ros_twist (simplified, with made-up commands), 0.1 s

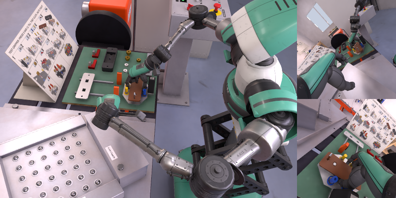R 494 -173 40, 1 6 -100, 100 -4 1, 34, tips 15 12 124, 15 77 125, 6 45 63, -10 43 56, -22 42 50. L 561 117 178, 1 -21 -98, -4 98 -21, 67, tips 15 -6 125, 24 -88 126, 6 -88 125, -10 -40 66, -21 -39 59. Base. Camera 480 752 951, -4 -68 -73, -100 -2 7

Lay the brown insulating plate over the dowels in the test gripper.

right_twist: {linear: {x: 0.000, y: 0.000, z: 0.000}, angular: {x: 0.00, y: 0.00, z: 0.00}}
right_gripper: {position: 0.020}
right_thumb: {thumb_x: -0.006, thumb_y: -0.113, thumb_z: 0.014}
right_index: {index_x: -0.011, index_y: 0.111, index_z: 0.023}
right_middle: {middle_x: 0.000, middle_y: 0.000, middle_z: 0.000}
right_ring: {ring_x: 0.000, ring_y: 0.000, ring_z: 0.000}
right_little: {little_x: 0.000, little_y: 0.000, little_z: 0.000}
left_twist: {linear: {x: 0.000, y: 0.000, z: 0.000}, angular: {x: 0.00, y: 0.00, z: 0.00}}
left_gripper: {position: 0.068}
left_thumb: {thumb_x: 0.000, thumb_y: 0.000, thumb_z: 0.000}
left_index: {index_x: 0.000, index_y: 0.000, index_z: 0.000}
left_middle: {middle_x: 0.000, middle_y: 0.000, middle_z: 0.000}
left_ring: {ring_x: 0.000, ring_y: 0.000, ring_z: 0.000}
left_little: {little_x: 0.000, little_y: 0.000, little_z: 0.000}
cmd_vel: {linear: {x: 0.000, y: 0.000}, angular: {z: 0.00}}
